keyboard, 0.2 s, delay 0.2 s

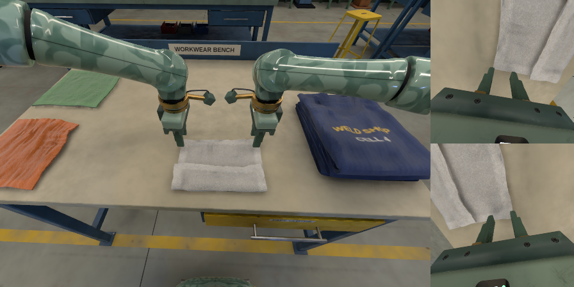R 121 394 335, 0 100 0, 1 0 100, 35. L -101 396 339, -2 100 0, -6 0 -100, 35. Base. Head 0 52. Camera 1263, 0 78 62, 100 0 0

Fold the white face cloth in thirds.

-
